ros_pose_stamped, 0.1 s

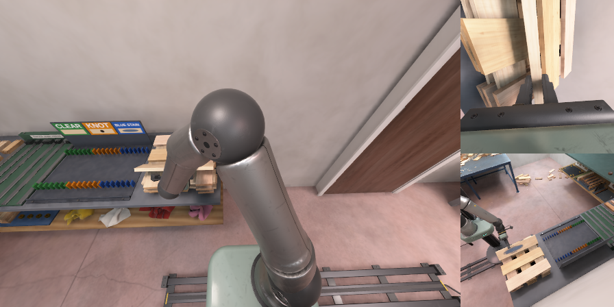R 442 325 162, 78 -1 -62, 62 0 78, 15. Base. Camera 11 148 739, 67 -2 -74, -3 -100 0
pose: {position: {x: 0.4419, y: 0.3255, z: 0.1622}, orientation: {x: 0.639, y: 0.636, z: 0.303, w: 0.310}}
gripper: {position: 0.0154}
base: {forward: 0.0000, left: 0.0000, turn_left: 0.000}

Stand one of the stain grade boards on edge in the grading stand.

pose: {position: {x: 0.4448, y: 0.3294, z: 0.1741}, orientation: {x: 0.660, y: 0.643, z: 0.273, w: 0.278}}
gripper: {position: 0.0005}
base: {forward: 0.0000, left: 0.0001, turn_left: 0.000}
